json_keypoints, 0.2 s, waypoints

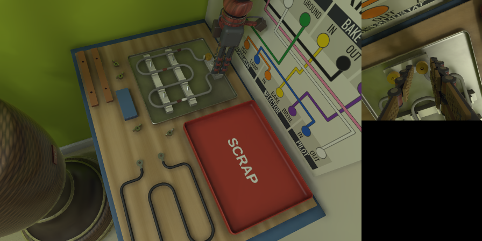R 777 122 75, 1 0 -100, -26 -97 0, 30. Camera 473 -305 651, 19 41 -89, 95 -30 7
{"arm": {"points": [776.7, 121.6, 195.4, 783.8, 145.9, 75.4, 770.9, 97.2, 75.3]}}

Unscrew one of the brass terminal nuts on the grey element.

{"arm": {"points": [776.7, 121.5, 193.4, 799.9, 133.0, 73.5, 754.8, 110.3, 73.2]}}
